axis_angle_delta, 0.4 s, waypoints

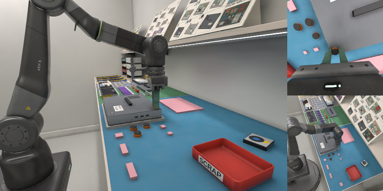R 536 -12 63, 0 0 -100, 19 98 0, 24. Base. Camera 322 -582 256, 27 93 -24, 96 -29 -3

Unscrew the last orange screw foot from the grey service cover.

position: 0.2 0.0 0.1; rotation: 0.00 -0.01 1.00 56.2; gripper: 1.5
base: 0.0 0.0 0.0
